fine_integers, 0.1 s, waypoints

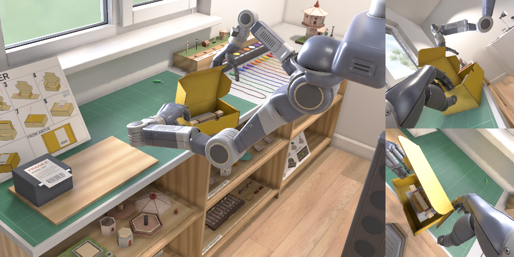R 564 -174 914, -37 10 -92, 89 32 -32, 76, tips 15 3 125, 21 95 126, 4 94 125, -13 92 121, -27 93 108. L 564 66 825, 7 -75 -66, -3 66 -75, 16, tips 15 -31 125, 21 -62 125, 8 -63 125, -13 -62 121, -28 -65 109. Base. Camera -250 1116 1572, 51 -70 -50, -78 -62 6
56404,-17410,91397,-16376,-22359,2024,7621,1505,314,12511,2082,9454,12601,400,9417,12532,-1260,9166,12119,-2733,9322,10774,56403,6580,82474,-891,28135,-12722,1577,1461,-3149,12459,2109,-6183,12516,771,-6268,12496,-1253,-6249,12140,-2771,-6473,10926,0,0,0

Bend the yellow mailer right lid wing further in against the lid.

56927,-18299,90842,-16099,-22501,-1187,6621,1510,841,12474,2103,9149,12632,402,8961,12532,-1265,9108,12108,-2731,9083,10889,55868,6432,81003,-1002,28582,-12474,14,1472,-3143,12460,2046,-5978,12535,452,-4235,11545,-1252,-6267,12146,-2765,-6464,10926,49,62,3
